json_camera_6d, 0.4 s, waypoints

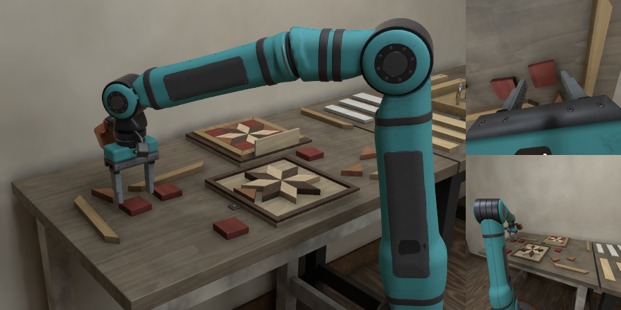R -221 84 1298, 0 93 38, -77 24 -59, 68. Base. Camera 615, 0 -92 -38
{"arm": {"position": [-0.221, 0.084, 1.298], "rotation": [0.641, 0.290, -0.710, -0.767, 0.243, -0.594], "gripper": 0.068}, "base": [0.000, 0.000, 0.000]}

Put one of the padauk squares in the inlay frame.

{"arm": {"position": [-0.222, 0.103, 1.305], "rotation": [0.641, 0.290, -0.711, -0.767, 0.243, -0.593], "gripper": 0.068}, "base": [0.000, 0.000, 0.000]}
